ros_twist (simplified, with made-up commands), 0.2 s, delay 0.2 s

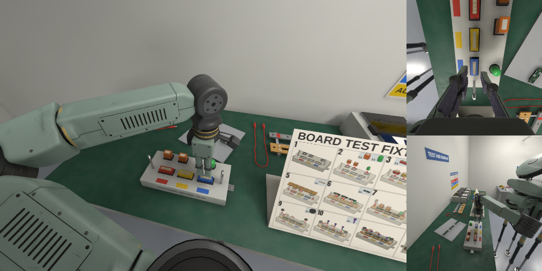R 537 -27 119, 1 -1 -100, 96 -29 1, 27. Base. Head -3 43. Camera 239 -4 532, 73 -4 -69, -5 -100 0

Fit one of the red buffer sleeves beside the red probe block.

twist: {linear: {x: 0.187, y: -0.044, z: 0.076}, angular: {x: 0.00, y: 0.00, z: 0.00}}
gripper: {position: 0.027}
cmd_vel: {linear: {x: 0.000, y: 0.000}, angular: {z: 0.00}}
head: {pan: 0.00, tilt: 0.00}
